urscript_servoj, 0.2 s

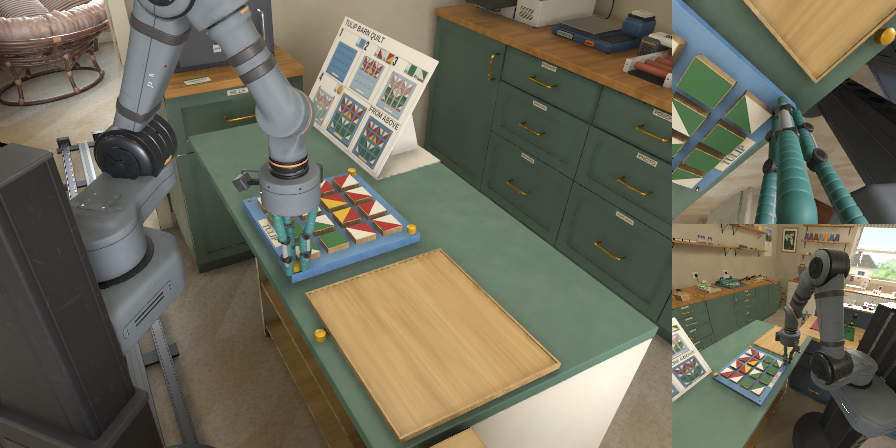R joints -10 88 16 135 -9 34 -42, 269 -225 35, 0 0 -100, -70 -71 0, 17. Torso joints 732. Base. Camera -411 -568 671, 76 29 -58, 36 -93 0
servoj([-0.1727, 1.5318, 0.2755, 2.3526, -0.1490, 0.5940, -0.7379])
rq_move(221)
set_torso([0.732])
set_base([0.000, 0.000, 0.0000])

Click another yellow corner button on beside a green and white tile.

servoj([-0.1699, 1.5279, 0.2665, 2.3485, -0.1538, 0.6097, -0.7406])
rq_move(191)
set_base([0.000, 0.000, -0.0001])
